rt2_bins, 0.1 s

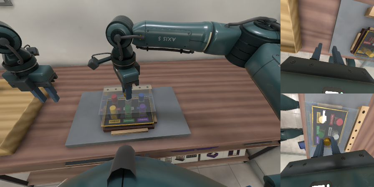R 427 7 161, -1 1 -100, 95 33 -1, 23. L 430 278 160, 1 0 -100, -6 -100 0, 34. Base. Camera 110 -8 476, 70 -7 -71, -10 -99 0

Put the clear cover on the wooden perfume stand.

0 128 128 126 128 128 128 255 128 128 128 128 128 128 176 128 128 128
